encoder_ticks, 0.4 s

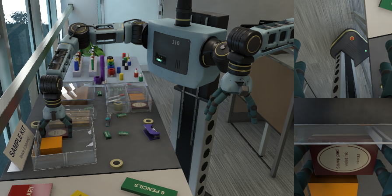R joints 91 35 -115 77 96 -66 -109, 541 -205 818, 0 0 -100, -87 49 0, 85, tips 19 -49 131, 19 52 131, -19 52 131, -19 -49 131. L joints 45 130 -33 135 -58 84 -31, 273 390 1063, 0 0 -100, 67 -74 0, 112, tips 19 66 131, 19 -66 131, -19 -66 131, -19 66 131. Torso joints 680. Base. Camera 964 740 1451, -64 -65 -42, -73 69 4
3079,2441,741,2929,3143,1297,806,85,19,-49,131,19,52,131,-19,52,131,-19,-49,131,2560,3524,1676,3579,1392,3000,1701,112,19,66,131,19,-66,131,-19,-66,131,-19,66,131,680,0,0,2048

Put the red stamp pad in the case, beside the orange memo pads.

3081,2441,740,2932,3140,1298,810,93,19,-54,131,19,55,131,-19,54,131,-19,-53,131,2560,3524,1676,3579,1392,3000,1701,112,19,66,131,19,-66,131,-19,-66,131,-19,66,131,680,0,0,2048
